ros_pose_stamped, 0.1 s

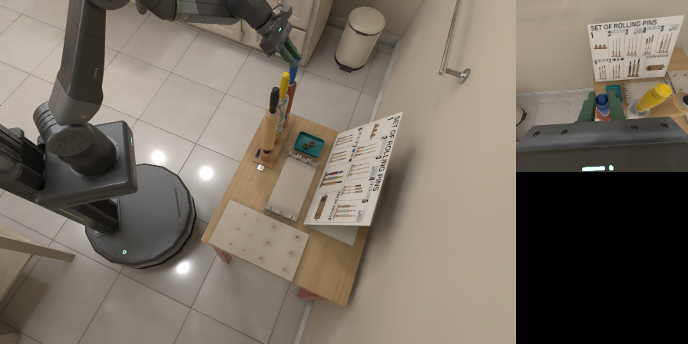R 755 80 374, 59 -44 -67, -60 -80 0, 20. Base. Camera 454 -541 1092, 13 36 -92, 97 -24 4
pose: {position: {x: 0.7547, y: 0.0798, z: 0.3739}, orientation: {x: 0.867, y: -0.289, z: 0.385, w: 0.126}}
gripper: {position: 0.0201}
base: {forward: 0.0000, left: 0.0000, turn_left: 0.000}

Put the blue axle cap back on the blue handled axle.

pose: {position: {x: 0.7550, y: 0.0794, z: 0.3731}, orientation: {x: 0.867, y: -0.289, z: 0.385, w: 0.127}}
gripper: {position: 0.0002}
base: {forward: 0.0001, left: 0.0001, turn_left: 0.000}
